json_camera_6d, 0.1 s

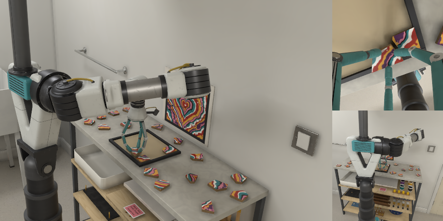R -131 166 1524, -6 92 39, -29 36 -89, 31, tips 0 -20 199, 18 10 199, -21 14 200. Base. Camera 792, 6 -92 -38
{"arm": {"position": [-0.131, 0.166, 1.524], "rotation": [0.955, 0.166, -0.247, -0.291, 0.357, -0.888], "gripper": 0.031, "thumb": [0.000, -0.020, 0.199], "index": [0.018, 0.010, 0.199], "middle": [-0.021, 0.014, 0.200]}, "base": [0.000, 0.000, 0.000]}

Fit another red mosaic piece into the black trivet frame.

{"arm": {"position": [-0.129, 0.167, 1.525], "rotation": [0.953, 0.169, -0.253, -0.298, 0.355, -0.886], "gripper": 0.016, "thumb": [0.000, -0.010, 0.197], "index": [0.007, 0.004, 0.196], "middle": [-0.006, 0.004, 0.196]}, "base": [0.000, 0.000, 0.000]}
